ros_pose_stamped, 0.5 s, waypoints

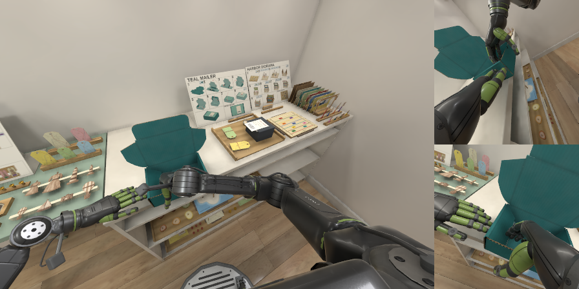R 405 117 889, -9 33 -94, 98 21 -2, 74, tips 15 3 125, 20 91 126, 4 92 126, -13 91 121, -27 89 109. L 380 266 840, 14 -25 -96, -50 82 -29, 29, tips 55 -104 74, 27 -143 96, 3 -152 103, -18 -145 97, -40 -123 85. Base. Camera 102 -16 1403, 71 -16 -69, -22 -98 0
right_pose: {position: {x: 0.4048, y: 0.1173, z: 0.8890}, orientation: {x: -0.622, y: -0.763, z: -0.102, w: 0.142}}
right_gripper: {position: 0.0740}
right_thumb: {thumb_x: 0.0150, thumb_y: 0.0025, thumb_z: 0.1246}
right_index: {index_x: 0.0199, index_y: 0.0915, index_z: 0.1256}
right_middle: {middle_x: 0.0043, middle_y: 0.0916, middle_z: 0.1256}
right_ring: {ring_x: -0.0125, ring_y: 0.0915, ring_z: 0.1215}
right_little: {little_x: -0.0268, little_y: 0.0895, little_z: 0.1090}
left_pose: {position: {x: 0.3796, y: 0.2660, z: 0.8402}, orientation: {x: -0.265, y: 0.953, z: -0.140, w: 0.036}}
left_gripper: {position: 0.0289}
left_thumb: {thumb_x: 0.0552, thumb_y: -0.1038, thumb_z: 0.0741}
left_index: {index_x: 0.0268, index_y: -0.1431, index_z: 0.0965}
left_middle: {middle_x: 0.0025, middle_y: -0.1524, middle_z: 0.1030}
left_ring: {ring_x: -0.0177, ring_y: -0.1449, ring_z: 0.0974}
left_little: {little_x: -0.0398, little_y: -0.1231, little_z: 0.0850}
base: {forward: 0.0000, left: 0.0000, turn_left: 0.000}

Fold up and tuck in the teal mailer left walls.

right_pose: {position: {x: 0.3981, y: 0.1434, z: 0.8728}, orientation: {x: -0.621, y: -0.765, z: -0.096, w: 0.136}}
right_thumb: {thumb_x: 0.0151, thumb_y: 0.0026, thumb_z: 0.1246}
right_index: {index_x: 0.0206, index_y: 0.0907, index_z: 0.1258}
right_middle: {middle_x: 0.0045, middle_y: 0.0914, middle_z: 0.1255}
right_ring: {ring_x: -0.0125, ring_y: 0.0912, ring_z: 0.1214}
right_little: {little_x: -0.0275, little_y: 0.0929, little_z: 0.1073}
left_pose: {position: {x: 0.3787, y: 0.2651, z: 0.8406}, orientation: {x: -0.262, y: 0.955, z: -0.137, w: 0.035}}
left_gripper: {position: 0.0302}
left_thumb: {thumb_x: 0.0557, thumb_y: -0.1038, thumb_z: 0.0736}
left_index: {index_x: 0.0268, index_y: -0.1437, index_z: 0.0959}
left_middle: {middle_x: 0.0063, middle_y: -0.1547, middle_z: 0.1006}
left_ring: {ring_x: -0.0181, ring_y: -0.1443, ring_z: 0.0979}
left_little: {little_x: -0.0401, little_y: -0.1228, little_z: 0.0849}
base: {forward: 0.0000, left: 0.0001, turn_left: 0.000}
